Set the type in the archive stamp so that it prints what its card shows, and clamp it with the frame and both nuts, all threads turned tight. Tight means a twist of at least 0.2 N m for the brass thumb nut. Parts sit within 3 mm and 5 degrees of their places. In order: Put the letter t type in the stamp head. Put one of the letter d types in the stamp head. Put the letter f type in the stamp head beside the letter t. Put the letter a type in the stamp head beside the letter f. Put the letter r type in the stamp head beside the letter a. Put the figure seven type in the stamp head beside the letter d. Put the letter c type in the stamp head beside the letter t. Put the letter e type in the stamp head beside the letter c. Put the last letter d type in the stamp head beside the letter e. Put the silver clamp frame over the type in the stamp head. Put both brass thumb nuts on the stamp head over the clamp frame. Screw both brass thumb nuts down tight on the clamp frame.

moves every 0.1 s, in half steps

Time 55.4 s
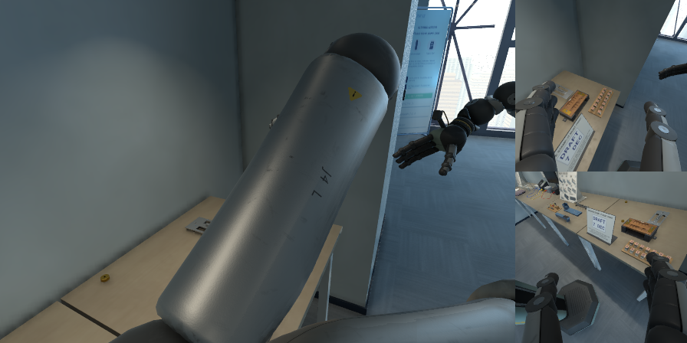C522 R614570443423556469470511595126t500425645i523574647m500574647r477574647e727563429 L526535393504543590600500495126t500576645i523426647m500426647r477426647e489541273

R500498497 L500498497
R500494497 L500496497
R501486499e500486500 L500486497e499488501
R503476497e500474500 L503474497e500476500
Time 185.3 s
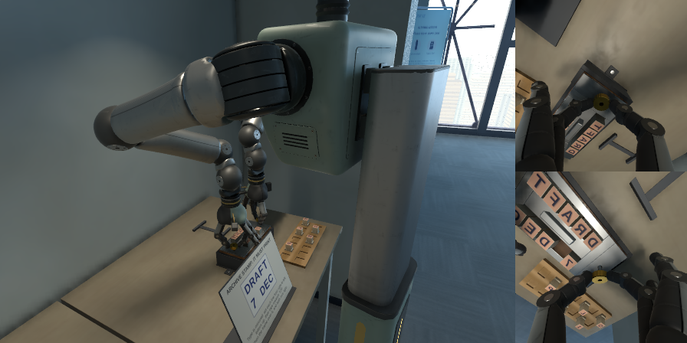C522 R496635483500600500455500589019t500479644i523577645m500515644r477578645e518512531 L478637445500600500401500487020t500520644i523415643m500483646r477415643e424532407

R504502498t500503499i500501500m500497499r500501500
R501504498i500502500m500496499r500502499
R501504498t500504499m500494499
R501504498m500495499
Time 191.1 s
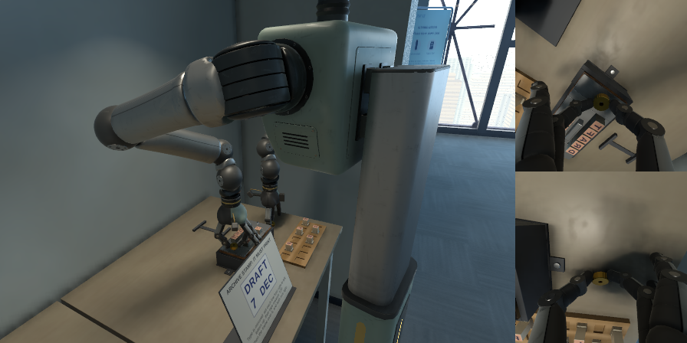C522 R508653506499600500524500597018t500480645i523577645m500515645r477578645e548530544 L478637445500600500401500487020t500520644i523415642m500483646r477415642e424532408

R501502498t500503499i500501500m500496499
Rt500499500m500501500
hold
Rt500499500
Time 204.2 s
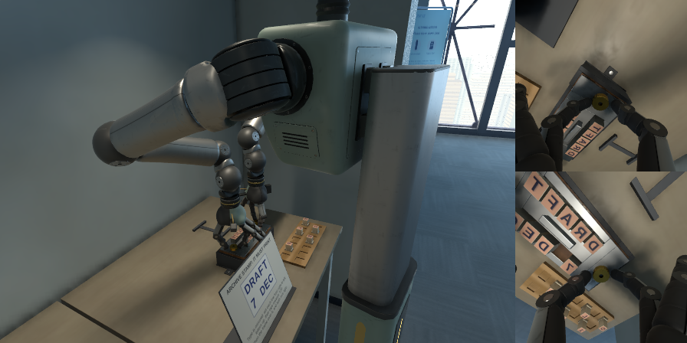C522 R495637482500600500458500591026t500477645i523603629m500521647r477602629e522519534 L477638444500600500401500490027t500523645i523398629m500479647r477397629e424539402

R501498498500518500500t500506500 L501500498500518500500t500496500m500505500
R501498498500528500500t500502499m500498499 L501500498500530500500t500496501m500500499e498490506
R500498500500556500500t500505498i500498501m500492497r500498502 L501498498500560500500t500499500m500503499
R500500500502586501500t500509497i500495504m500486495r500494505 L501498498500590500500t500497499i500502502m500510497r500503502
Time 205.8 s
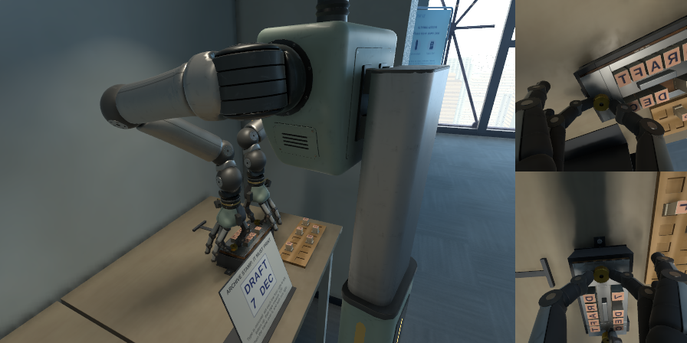C522 R496637483500600500584500445020t500481645i523579645m500518646r477585642e535536537 L477638444500600500588500547020t500520644i523420644m500482646r477421644e425521416

R503498500503600500500i500498501r500498501 L502498497500608500500e496500495
R503498500501592498500 L501498496500598500500e496500495
R503498500500558500500 L501498496500562500500
R503498500500520500500 L502498497500522500500
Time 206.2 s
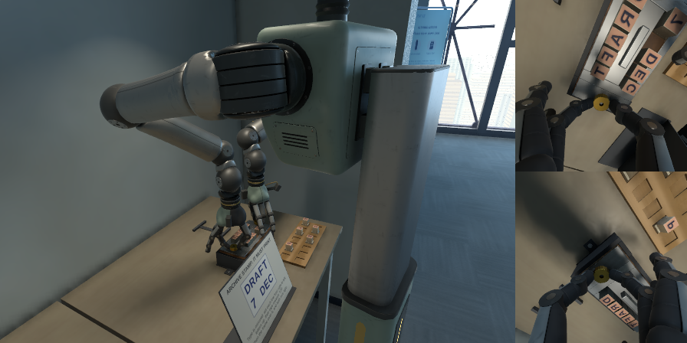C522 R496637483500600500544500410020t500481645i523577645m500519646r477583643e537539536 L477638444500600500600500492020t500520644i523422645m500482646r477422645e425521416

L502498497500504500500
hold
hold
R503498500500494500500t500508497m500488496r500499500 L502498497500492500500t500492497m500512496
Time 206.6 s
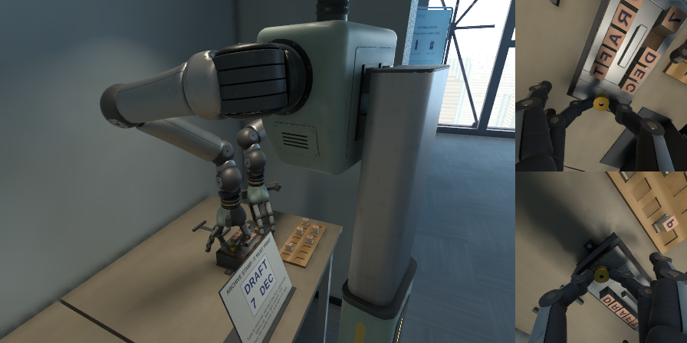C522 R496637483500600500544500410020t500481645i523577645m500519646r477583643e537539536 L477638444500600500600500491020t500520644i523422645m500482646r477422645e425521416

R503498500500482500500t500503499m500496499 L502498497500480500500t500497499m500504499
R503498500500448500500t500499500m500501500r500501500 L502492497500446500500t500501500m500499500
R501498498500414500500 L501486498500410500500
R500498497500398500500t500499500e482476501 L501488498500392500500t500501500
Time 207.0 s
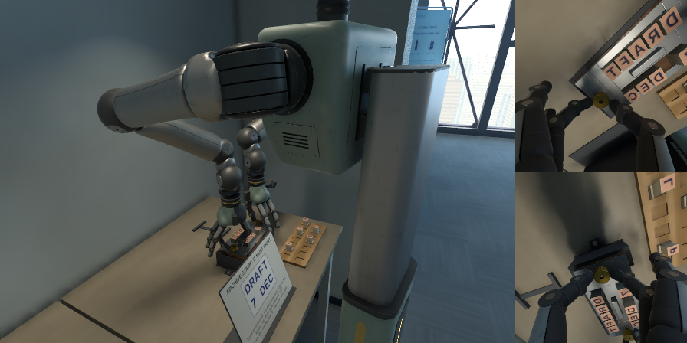C522 R496637483500600500579500439024t500480645i523577645m500521647r477584643e536537536 L478636444500600500592500539023t500521644i523422645m500480647r477422645e424523413

R500498497499394502500t500499500m500500499r500499500 L500496500500388500500t500501500m500500499
R500496497499398502500t500497500m500502500 L500500500500392500500t500503500m500498500
R501492498500398500500 L502500501500390500500t500502500i500493497m500497500r500493497
R500490497500398500500 L502498501500390500500i500489494r500489494
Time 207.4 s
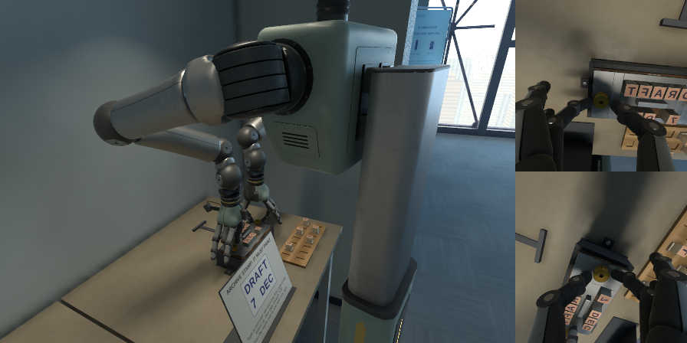C522 R495636483500600500599500511027t500477645i523577645m500522646r477583643e533532537 L478636444500600500534500594027t500523645i523418643m500479646r477418643e423529408

R500492497500398500500i500512493r500510494e480470500 L501498498500392500500t500501500i500486492r500486492
R502494497500396500500t500499500i500516490r500513491e480468500 L500500500502390501500i500487491r500487491
R502496497500396500500i500516490r500513491 L500504500502388501500t500501500i500488491r500488491
R500498497500398500500i500511493r500511492 L501506498500390500500i500491493r500491493
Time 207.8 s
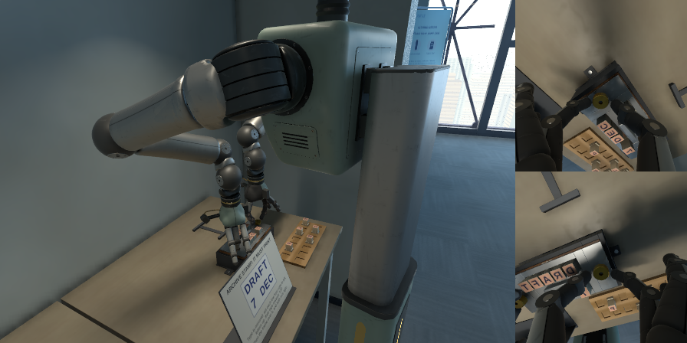C522 R495635482500600500570500571028t500476645i523591637m500522646r477594636e529526536 L478637444500600500463500593028t500524645i523404634m500478647r477404634e424535404

R501498498498398499500i500507495r500508494 L498508499500392500500i500494495r500494495e502522487
R502500497498398499500i500506495 L498506499500392500500e500500500
R501500498499398502500i500506496r500502498 L501502498500390500500e500498503
R501504498499396502500i500504497 L500498500500388500500i500499499r500499499e500502497
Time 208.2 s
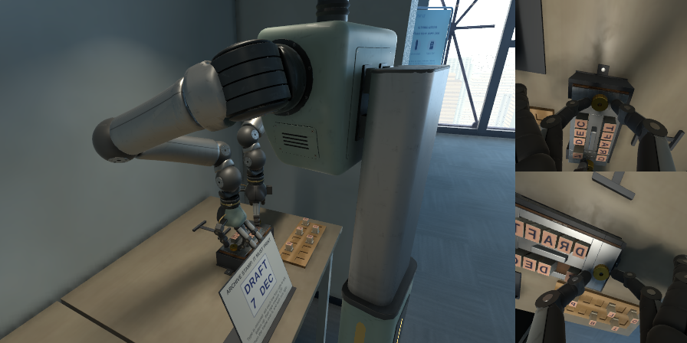C522 R495635482500600500491500600029t500476645i523601630m500522647r477602630e525522535 L477638444500600500404500526029t500524645i523398630m500478647r477398630e424537403

R502510497500404500500i500502498 L501498498500398500500e499496502
R502508497500440500500r500502498 L501498498500436500500
Rr500503497
L501498498500496500500
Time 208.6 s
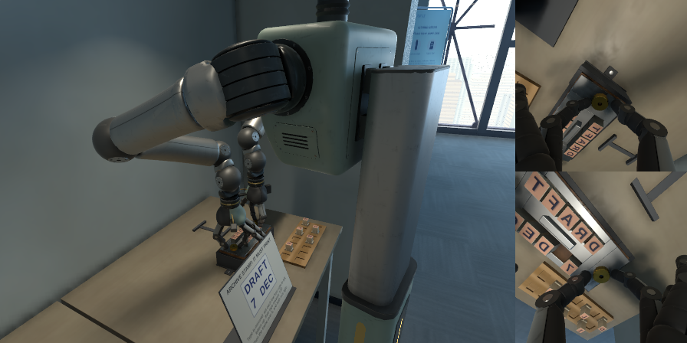C522 R495637482500600500456500590029t500476645i523602629m500522647r477600631e523520534 L477638444500600500401500488029t500524645i523398629m500477647r477398629e424537403

R503498500500500500500
hold
R501498498
Rt500502500m500498500r500502498 Lt500499500m500502500
R501498498500504500500t500505500m500495500 L501500498500504500500t500496500m500505500
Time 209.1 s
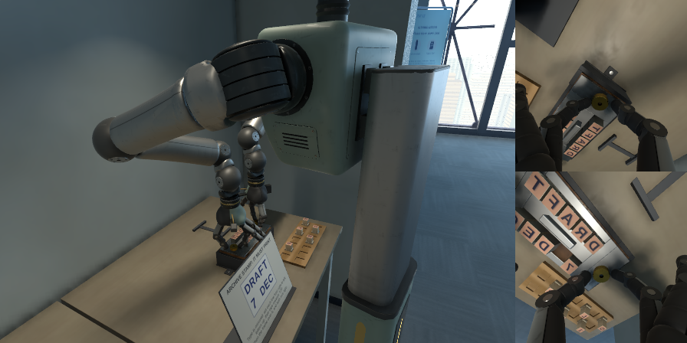C522 R495637482500600500456500590029t500476645i523602629m500522647r477600631e523520534 L477638444500600500401500488029t500524645i523398629m500477647r477398629e424537403

R501500498500508500500t500505500 L501500498500510500500
R501500498500516500500t500505500m500495500 L501498498500518500500t500496500m500499500
R501498498500530500500t500503499m500494498r500502498 L501498498500530500500t500500501m500502499
R501498498500558500500t500506497i500498502m500488495r500499501 L501498498500560500500t500497499i500502502m500508497r500502502e499482512
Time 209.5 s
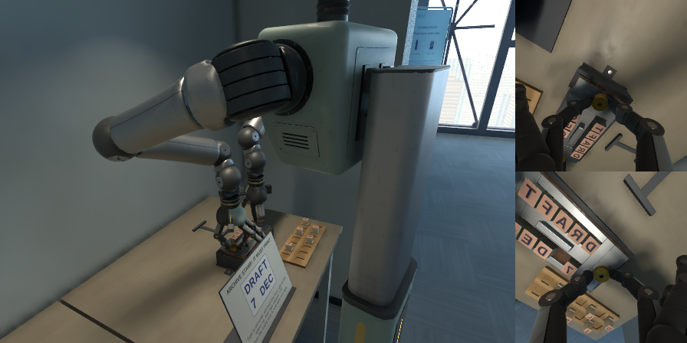C522 R495637482500600500468500595023t500479645i523602629m500520647r477600632e523521534 L477638444500600500400500501024t500520645i523398629m500479647r477398629e424537404

R500500500500586500500t500510496i500495504m500484493r500496503 L503498500500590500500t500494497i500505505m500515495r500504504
R500500500500598500500i500494505m500485494r500494505 L503498500500604500500t500491496i500506505m500517494r500506505
R500498500502600501500t500511496i500494505m500485494r500493505 L503498500500606500500i500506505r500506505e500472520
R500498500503600500500i500494505m500485495r500493505 L501498498502606501500t500491497i500506505r500506505
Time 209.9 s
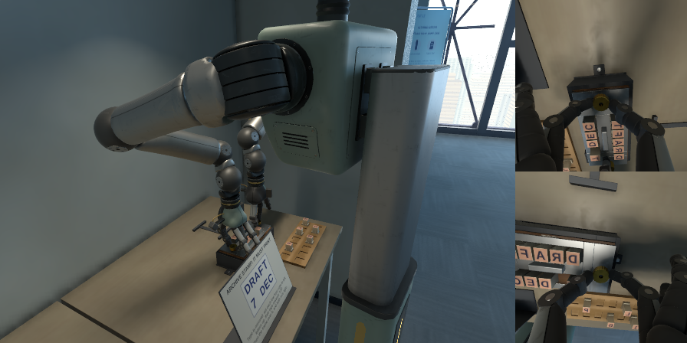C522 R495637482500600500536500593021t500480645i523596634m500518646r477594637e528526536 L477638444500600500426500567021t500520644i523403634m500482646r477403634e424531408

R501498498501600498500i500493505 L501498498502608501500i500507505r500507505
R500498500500600500500i500493504r500495503e515518504 L501498498500610500500i500507505r500507505
R502498501502602501500i500493504 L502498497500608500500r500506504e505468524
R502498501502600501500i500493504m500484494r500496502 L502498497500606500500i500505503r500506504
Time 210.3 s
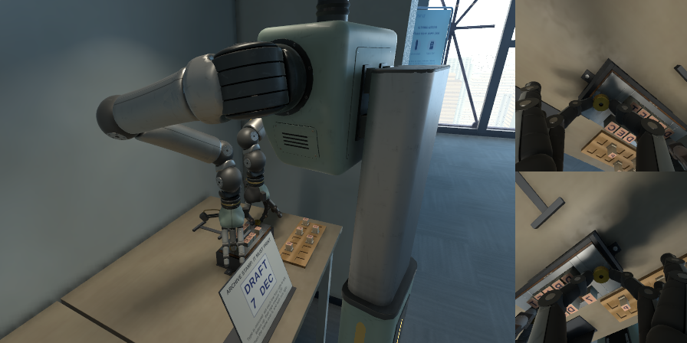C522 R495637483500600500585500552020t500480644i523589639m500518646r477588641e531530536 L477638444500600500488500599020t500520644i523410639m500482646r477410639e424525412

R503500500500600500500i500494503r500496502 L502498497500606500500
R503498500501598498500i500494503r500496502 L502498497500606500500
R503498500501598498500i500495503r500496502 L502498497500606500500i500503502e500494503
R501498498502600501500 L501498496500608500500
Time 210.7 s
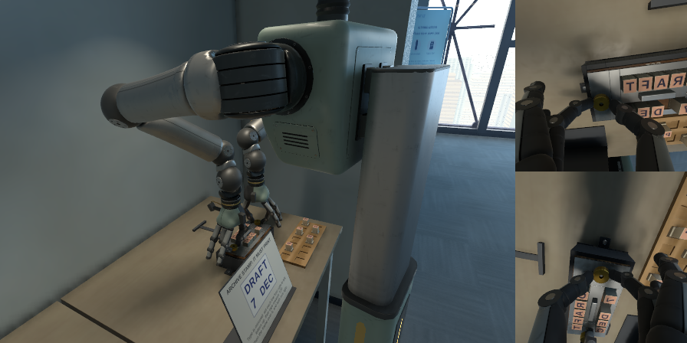C522 R496637483500600500596500472020t500480644i523581643m500518646r477582643e534535536 L478638444500600500570500572020t500520644i523414642m500482646r477415642e425521416

R501498498502602501500i500496502r500497501 L501498496500608500500e500502497
R503498500500600500500e508512499 L501498496500606500500
R503498500500594500500r500497501e496494499 L500498497500600500500t500490497i500499499
R503498500501558498500 L500498497500562500500
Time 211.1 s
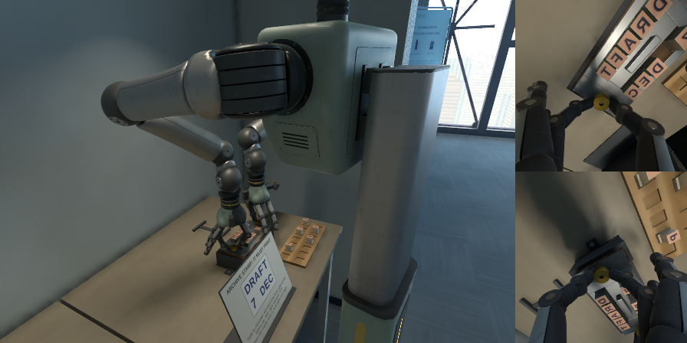C522 R496637483500600500559500419020t500480644i523578645m500518646r477579644e536537536 L477638444500600500599500511020t500520644i523416643m500482646r477415642e426519417

L502498497500524500500i500500499
Li500502501
Li500504502
Rt500507498m500488496 Lt500493497m500511496
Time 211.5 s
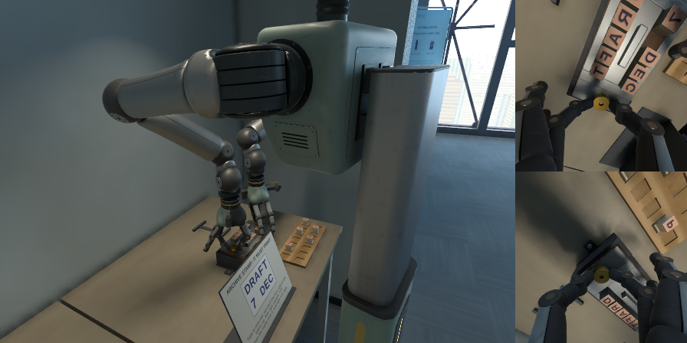C522 R496637483500600500544500410020t500480644i523578645m500518646r477578645e536537536 L477638444500600500600500491020t500520644i523417643m500482646r477415642e426518418

R503498500502494501500t500503499m500496499 L501498498500494500500t500498499i500500499m500504499
R501498498500482500500t500499500m500501500 L501498498500482500500t500501500i500498499m500499500
R501498498500448500500e489484502 L501492498500446500500
R501498498500414500500t500499500 L501488498500410500500t500501500i500498499
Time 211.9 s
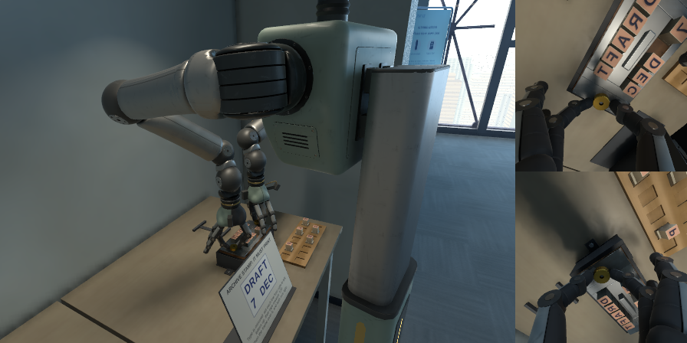C522 R496637483500600500553500415023t500479645i523578645m500520647r477578645e535535536 L477638444500600500600500502023t500521645i523417643m500480646r477415642e425519416

R500498497499400502500t500499500m500500499 L501490498500394500500t500501500m500499500
R500498497499396502500t500497500i500502499m500502500r500502499 L500496500500390500500t500502500
R501496498500398500500m500502500e481474498 L502498501500390500500i500493496m500498500r500494496
R498492499500396500500 L502498501502388501500t500502500i500488493m500498500r500491494
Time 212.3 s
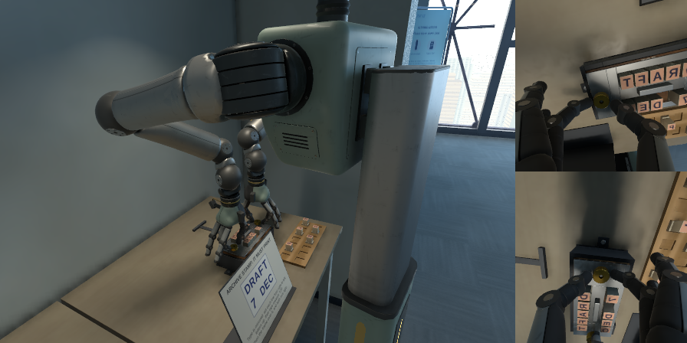C522 R496637483500600500596500473026t500477645i523578644m500521646r477579645e532531536 L477636444500600500569500572025t500522645i523416642m500480646r477415642e424525411

R498490499500396500500i500510495r500511494 L503498500502390501500i500487491r500491493
R501492496498396499500i500516491r500517490 L501500498500390500500i500489492r500491493
R502494497500396500500r500516490e481472496 L500502500500390500500i500493494r500491492
R501496498499396502500i500512492r500512491 L500504500500388500500i500495496r500492494
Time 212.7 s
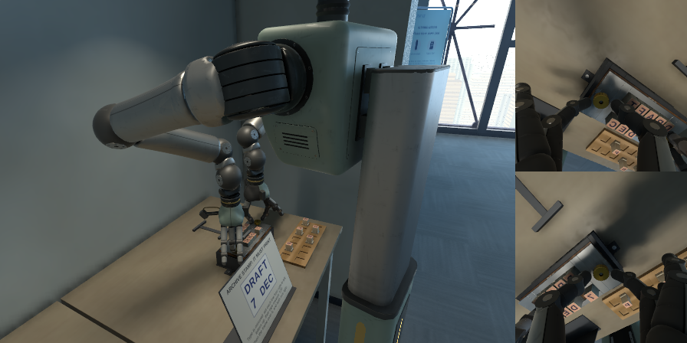C522 R495635483500600500583500556028t500476645i523592637m500522646r477594636e528525536 L477636444500600500484500599028t500524645i523399631m500478646r477402633e423531407

R501498498500398500500i500509493r500508494 L500506500500390500500
R501500498500398500500i500507494r500505496 L500508500500392500500i500497497
R502500497500396500500e479474491 L500504500500390500500i500498498e504524485
R502500497498396499500 L501500498500388500500e501508496
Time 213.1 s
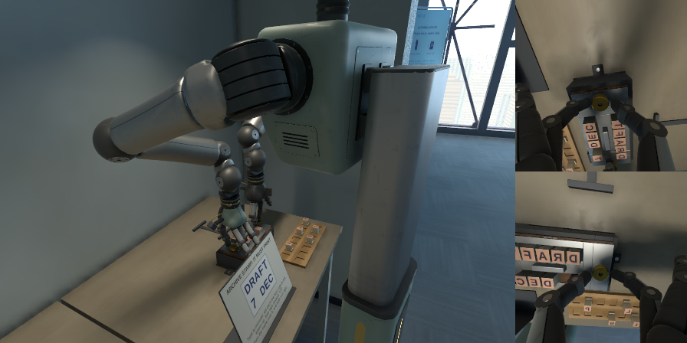C522 R495635482500600500520500598028t500476645i523601630m500522646r477601631e524520534 L477638444500600500417500555029t500524645i523399631m500478646r477397629e424538403

R502504497498398499500r500502498 L500500497500388500500i500497497e499496502
R501510498499404502500 L500498497500398500500i500497497
R501506498499438502500r500504496 L501498498500436500500
R501502498500478500500 L501500498500476500500
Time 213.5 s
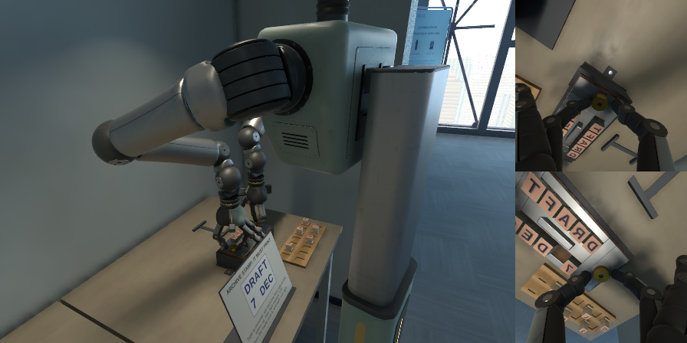C522 R495637482500600500457500590028t500476645i523602629m500522646r477600631e520516532 L477638444500600500401500490029t500524645i523399631m500478646r477397629e424539402

hold
Rr500502498 L503498500
Rt500501500m500499500 Lt500499500i500498498m500499500
R503498500500504500500t500504500m500495500 L503498500500504500500t500496500
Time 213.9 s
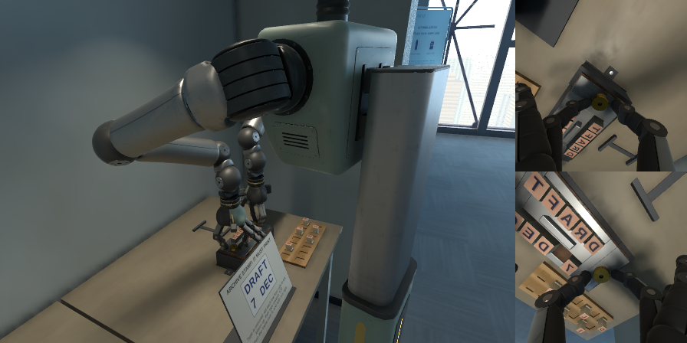C522 R495637482500600500456500590028t500477645i523602629m500522646r477599632e520516532 L477638444500600500401500488029t500524645i523400631m500477646r477397629e424539402

R503498500500510500500r500503497 L501498498500508500500
R501498498500518500500t500504500m500495500 L501498498500518500500t500496500
R501498498500528500500t500501500m500497499 L501498498502530501500t500500501m500501500
R501500498500556500500t500505498i500497503m500491496r500502498 L503500500502560501500t500497499i500498499m500507498r500501501
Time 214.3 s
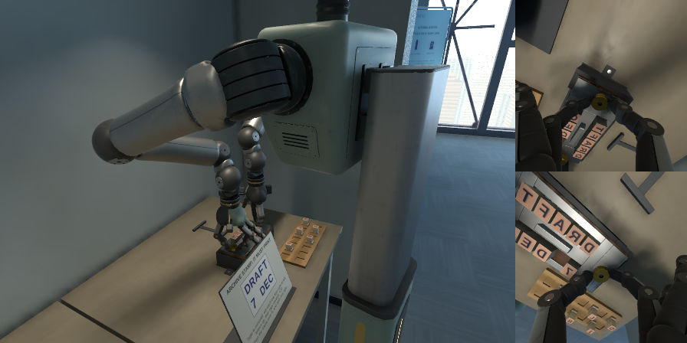C522 R495637482500600500474500597023t500479645i523602629m500519647r477599633e521517533 L477638444500600500400500507026t500520645i523400632m500477646r477397629e424538403

R501500498500586500500t500509497i500495504m500485494r500498501 L503500500500590500500t500499500i500497497m500501500r500500499e498476519
R500498500502596501500t500510496i500494505m500484494r500495504 L504498498499604502500
R500498500503600500500i500494505r500495504 L501498498500608500500t500496499i500500499m500505499r500501500
R501498498501602498500t500510497i500494505r500496502e515520506 L502498497500608500500t500492497i500506505m500512496r500502501
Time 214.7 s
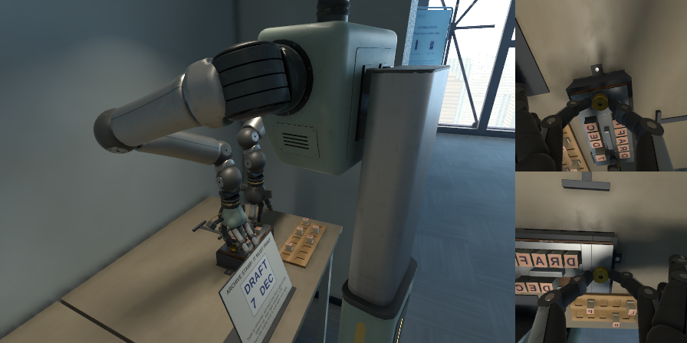C522 R495637482500600500543500590020t500480644i523596635m500518646r477592638e525523535 L477638444500600500433500574023t500519645i523399630m500479646r477402633e424533406

R501498498500602500500i500493505r500498502 L502500497500608500500t500489496m500515495r500504503
R500498500502600501500i500493504r500498501 L502500497500608500500i500506505r500505503
R502498501502600501500i500493504r500494503 L502498497500606500500i500506505m500514496r500504503e503468522
R503498500500602500500i500493504 L502498497500608500500i500507505
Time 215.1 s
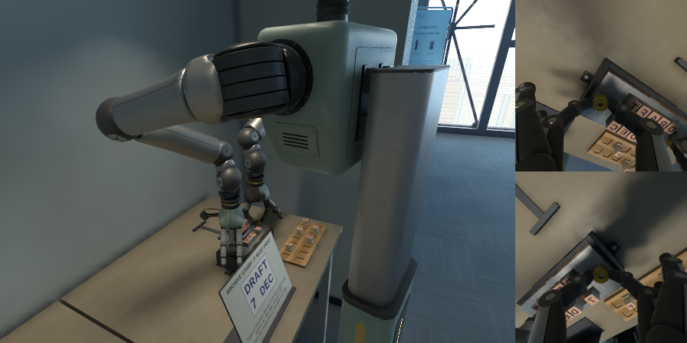C522 R495637483500600500594500535020t500480645i523587640m500518646r477586641e529528536 L477638444500600500507500600020t500519644i523406636m500481646r477411640e424527411

R502498501501600498500i500493504r500494503 L502498497500608500500i500507504r500500499
R501498498501600498500i500493504r500494503 L502498497500608500500i500507504
R501498498503602500500e512518501 L501500496500608500500i500507504m500513495r500499499
R503498500502600501500i500496502r500495502 L501500496500606500500t500489496i500507504e502490507
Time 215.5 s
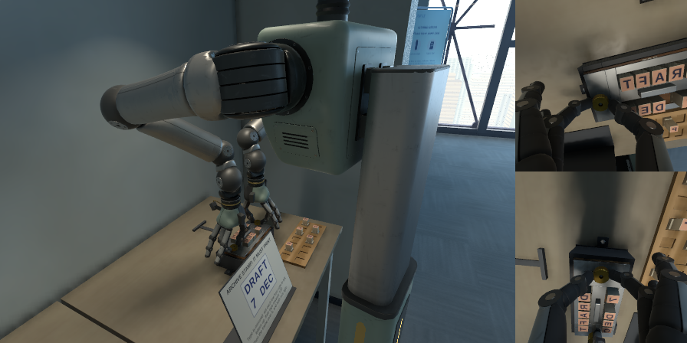C522 R495637483500600500596500471020t500480645i523580644m500518646r477580644e532532536 L478638444500600500570500572020t500519644i523414641m500481646r477415642e425522415

R503498500502600501500 L501498496500608500500i500507504
R503498500500600500500 L501498496500608500500e496502495
R503498500501592498500 L498498496500600500500i500504502
R503498500501560498500 L498500496500564500500e500502497
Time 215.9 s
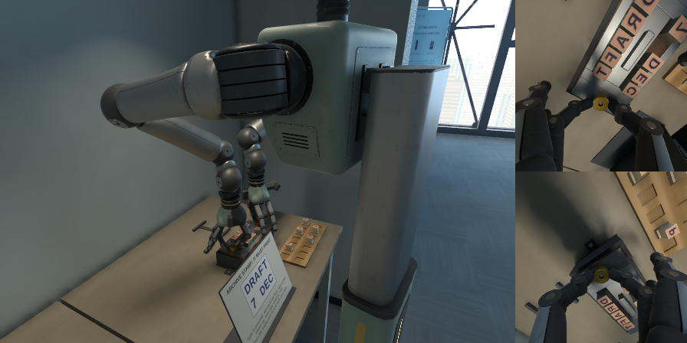C522 R496637483500600500547500412020t500481645i523578645m500518646r477577645e536537536 L477638444500600500600500495020t500519644i523421645m500481646r477415643e425521416

hold
L501498496
R503498500500500500500 L501498496500500500500
hold
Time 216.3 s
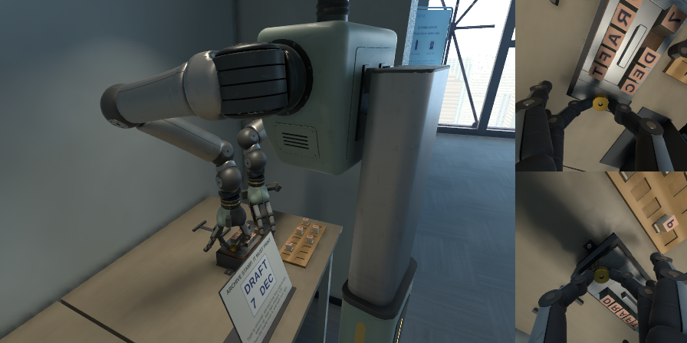C522 R496637483500600500543500410020t500481644i523578645m500518646r477577645e536537536 L477638444500600500600500491020t500519644i523422645m500481646r477415643e425521416

hold
R503498500500492500500t500507498m500488496 L500498497500492500500t500492498m500510497r500497498
R503498500500480500500t500502499m500496499 L500498497500480500500t500497499m500504499r500499499
R500498500500448500500t500499500m500501500e487482500 L502492497500444500500t500501500m500499500r500499500
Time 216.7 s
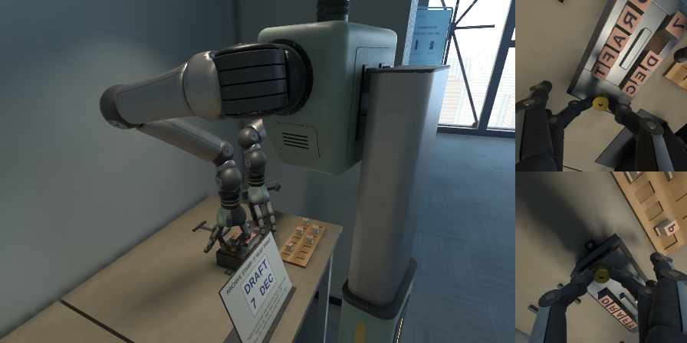C522 R496637483500600500553500415021t500480645i523578645m500519647r477577645e536537537 L477638444500600500600500502022t500520645i523422645m500480646r477417644e425521415

R500498500500414500500 L502488497500408500500
R500498500500400500500t500499500 L501490498502394501500
R500498497500396500500t500499500m500500499 L500494500502390501500t500501500m500499500
R501496496500394500500t500497500m500501500 L502498501500388500500t500502500i500497499r500498499
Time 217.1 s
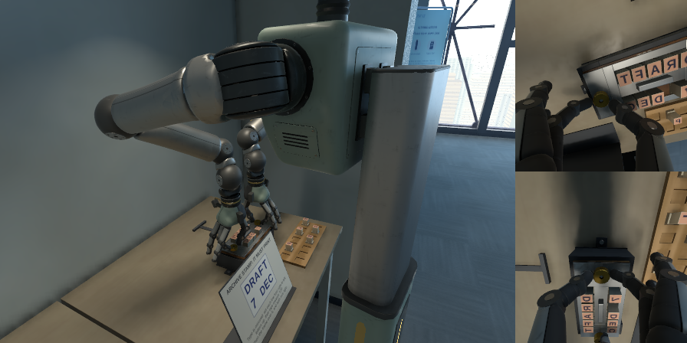C522 R495637483500600500596500473024t500479645i523578645m500521646r477577645e533533536 L478636444500600500569500572024t500520645i523422645m500479646r477415642e424526411

R500492497499396502500m500502500 L502500501500390500500t500503500i500496498m500499500r500497498
R501492498499396502500m500501500e483470500 L500500500500390500500t500503500i500488493r500492494e499522484
R501492498500398500500i500509495r500510495 L500498500500390500500i500487492m500499500
R500494497500398500500t500499500i500514492r500517491 L500500500500388500500i500487491r500487491
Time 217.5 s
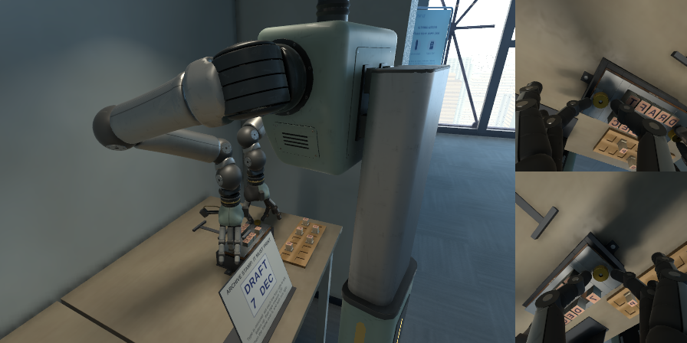C522 R495636483500600500588500548028t500477645i523583643m500522646r477582643e529527536 L478636444500600500494500600028t500523645i523410638m500478646r477411640e423532407

R500496497500396500500i500514492m500501500r500516490 L501504498500388500500t500501500i500488491r500488491
R502498497500396500500i500513491r500514490 L500506500500390500500i500491493r500491493
R502498497498398499500i500511492r500510492 L500508500500392500500
R501498498498398499500i500508493e480472493 L500506500502392501500i500496497r500496496e501508496
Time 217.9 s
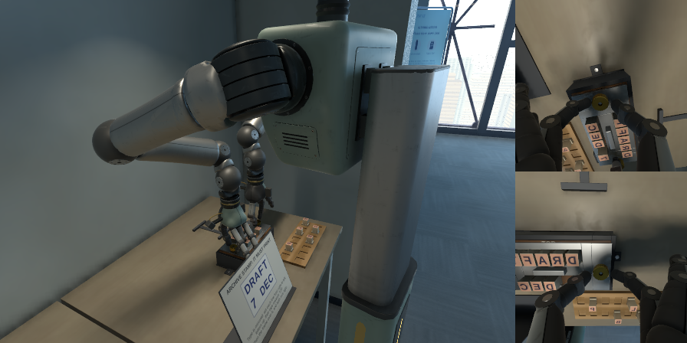C522 R495635482500600500529500596029t500476645i523599632m500523646r477599631e525522535 L477638444500600500422500563029t500524645i523399631m500478646r477401632e424538403

R501500498499398502500i500505496r500504497 L501500498500392500500e499494504
R502506497499398502500 L500496500500390500500r500497497e500498500
R504510498500404500500i500503497 L501498498500396500500e499494502
R501506498500440500500i500502498 L502500497500436500500
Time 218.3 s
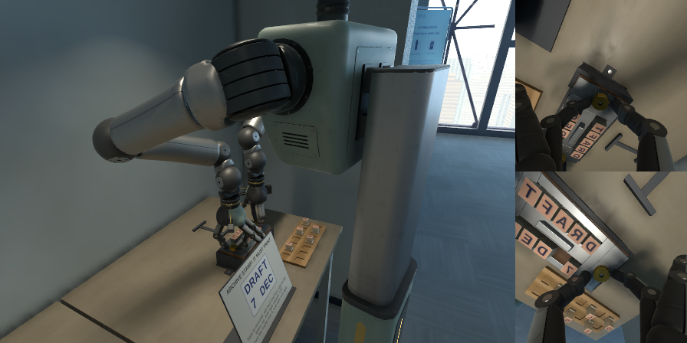C522 R495637482500600500465500594029t500476645i523601630m500523646r477603629e521517533 L477638444500600500400500498029t500524645i523397629m500478646r477398629e424537403

R501502498500478500500 L501500498500478500500
Ri500503498 L501498498500496500500
L501498498
R501498498500502500500t500501500i500501499m500499500 Lt500498500
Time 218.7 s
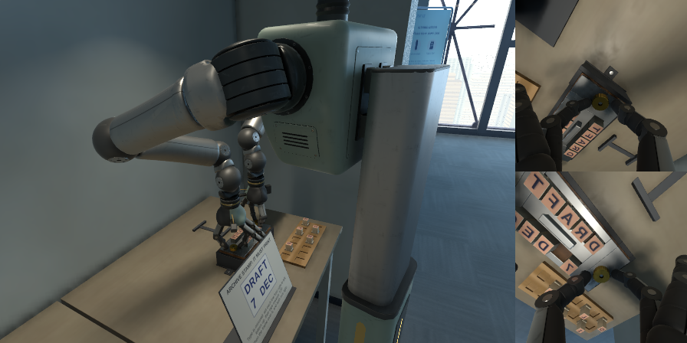C522 R495637482500600500456500590029t500476645i523602629m500523646r477602629e520517532 L477638444500600500401500488029t500524645i523397629m500478646r477398629e424537403

R501498498500504500500t500504500m500495500 L501500498500504500500t500495500m500504500
R501498498500510500500 L501498498500510500500
R501498498500518500500t500504500m500495500 L501498498500518500500t500495500m500500501
R501498498500530500500t500501500m500498499 L501498498500530500500t500498499i500501501m500504499r500500501
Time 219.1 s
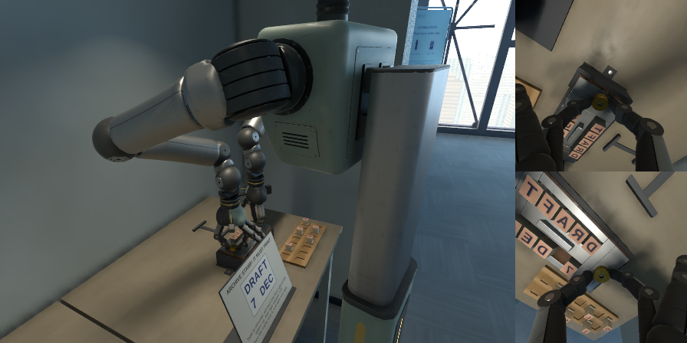C522 R495637482500600500465500594023t500479645i523602629m500520647r477602629e521517533 L477638444500600500400500498024t500520645i523397629m500478647r477398629e424537403

R502498501500556500500t500504498i500497502m500492497r500497502 L503500500500560500500t500495498i500503503m500510497r500504503e499482514
R502500501502584501500t500508497i500494505m500485495r500494505 L503500500500590500500t500492497i500507506m500516494r500506505
R501500498502598501500t500510496i500494505m500484494r500494505 L503498500502604501500t500492497i500507506r500509507
R501498498500600500500t500510497i500494505r500494505 L503498500500606500500t500490497i500507506m500515495r500506504
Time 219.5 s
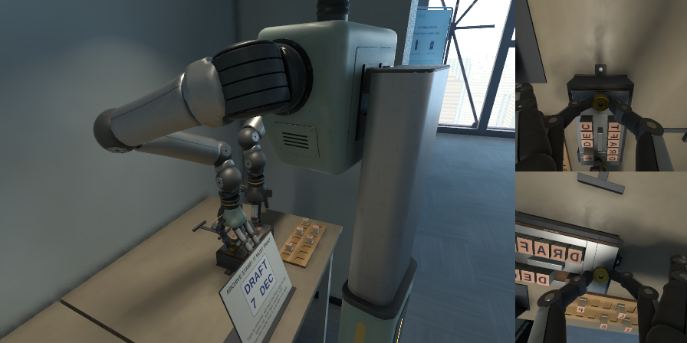C522 R495637482500600500517500599020t500480644i523598633m500518646r477598633e524522534 L477638444500600500414500551020t500519644i523403634m500481646r477407637e424533406

R501498498500600500500i500494505r500494505 L504498498500608500500i500507505r500503502e500470523
R500498500500600500500i500493505r500493505e515520504 L502498497500606500500i500506504
R500498500501600498500i500493504r500493504 L502498497500608500500i500505503r500498499
R502500501501602498500r500494504 L502498497500608500500i500505503r500498499
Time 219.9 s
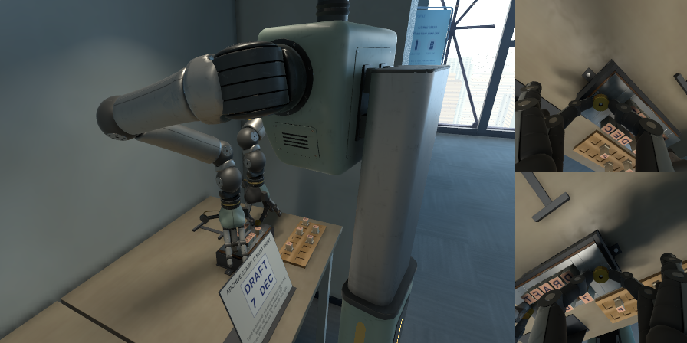C522 R495637482500600500580500561020t500480644i523589639m500518646r477589639e528527536 L477638444500600500477500597020t500519645i523411639m500481646r477413641e424527411

R503500500502602501500i500494503r500493504 L502498497500608500500i500506503
R503498500502600501500i500493504r500493504 L502498497500608500500e507470523
R503498500500600500500i500493504r500496502 L502498497500608500500i500505503
R503500500501598498500i500494503r500497501 L501498496500606500500i500505503e502494504
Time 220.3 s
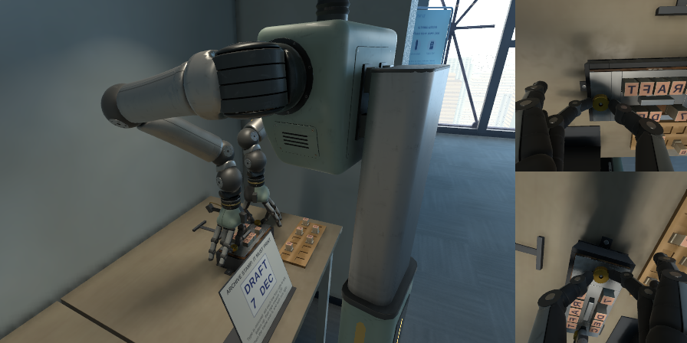C522 R496637483500600499598500480020t500480644i523581644m500518646r477582643e532532537 L478638444500600500563500578020t500519645i523417643m500481646r477411640e426521416

R503498500503602500500 L501498496500608500500e498502496
R501498498503600500500r500497501 L501498496500606500500t500490496i500502501e496502495
R501500498500600500500 L500500497500608500500e498498499
R503498500500594500500 L500500497500602500500e496506492
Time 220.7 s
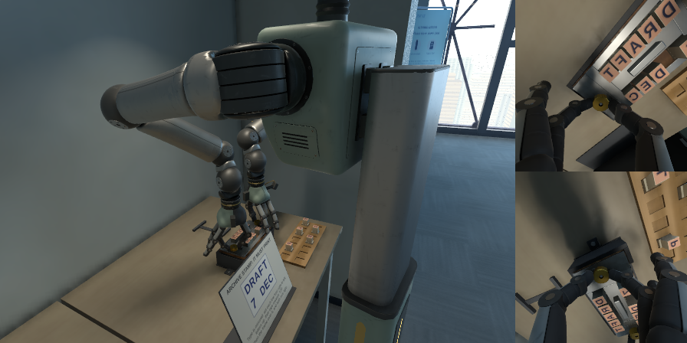C522 R496637483500600500559500419020t500480644i523579645m500518646r477579644e535537536 L478638444500600500600500510020t500519645i523420645m500482646r477411640e425521416

R503498500500558500500 L500498497500562500500
L500498497500522500500
hold
R501498498500500500500
hold
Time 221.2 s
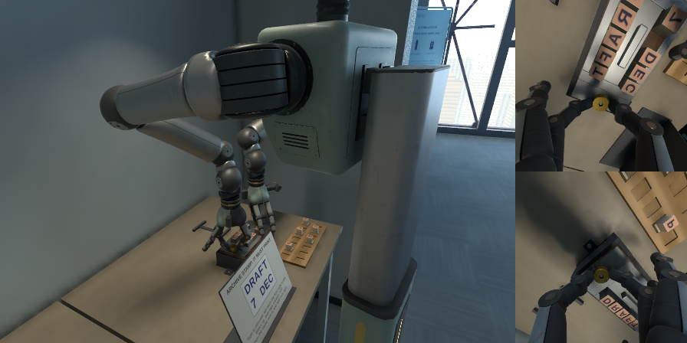C522 R496637483500600500543500410020t500481644i523579645m500518646r477579644e537538536 L478638444500600500600500491020t500519644i523420645m500481646r477411640e425522415

hold
R503498500500494500500t500507497i500499500m500488496r500499501 L501498496500494500500t500492497m500511496
R501498498502482501500t500502499m500496499r500499500 L501498496500482500500t500497499m500504499
R501498498502448501500t500499500i500501500m500501500r500500499e487484500 L500492497500446500500t500501500m500499500
